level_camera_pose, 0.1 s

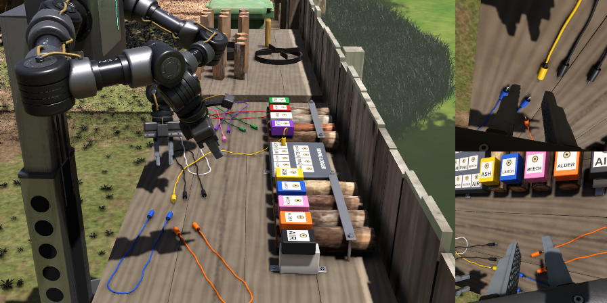R -29 558 1237, 36 85 39, 26 31 -91, 27. L -193 737 1540, 4 94 -34, 99 0 11, 27. Base. Camera 1701, 0 42 91, 100 0 0
R493639559536585539526531409027 L452684635504594466599500511027 B500500500

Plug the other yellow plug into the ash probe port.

L452686634504593464599500511027
